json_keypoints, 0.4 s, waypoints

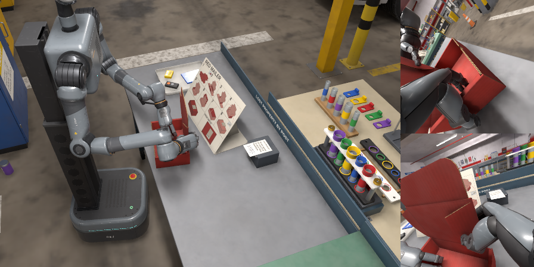R 493 -220 143, -8 81 -58, 99 10 0, 11, tips 17 34 121, 25 60 123, 6 62 123, -14 63 121. L 409 -59 24, 27 8 -96, -9 99 6, 69, tips 16 -3 123, 27 -87 125, 6 -89 125, -16 -84 121. Base. Camera 460 -1392 1353, 6 70 -71, 100 -8 0
{"right": {"points": [503.5, -316.7, 213.2, 478.1, -221.2, 143.4, 508.7, -218.1, 143.4], "thumb": [16.9, 34.0, 121.5], "index": [24.7, 60.1, 123.4], "middle": [5.6, 62.4, 123.2], "ring": [-14.0, 63.3, 120.8]}, "left": {"points": [376.4, -69.1, 139.5, 405.1, -15.1, 27.1, 413.2, -103.8, 21.9], "thumb": [16.3, -2.6, 123.3], "index": [27.3, -87.3, 124.7], "middle": [5.6, -89.2, 124.7], "ring": [-15.9, -84.1, 121.3]}, "base": [0.0, 0.0, 0.000]}

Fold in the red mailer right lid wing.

{"right": {"points": [507.2, -316.8, 212.1, 486.9, -220.8, 142.3, 507.2, -218.7, 142.3], "thumb": [17.6, 41.7, 119.8], "index": [24.6, 53.3, 121.8], "middle": [5.6, 58.8, 123.0], "ring": [-14.1, 61.9, 120.0]}, "left": {"points": [376.9, -70.9, 128.1, 405.0, -12.5, 17.6, 413.8, -101.8, 9.3], "thumb": [17.3, -3.3, 123.4], "index": [27.3, -88.4, 124.9], "middle": [5.6, -89.3, 124.7], "ring": [-15.4, -83.9, 121.3]}, "base": [0.1, 0.0, 0.000]}
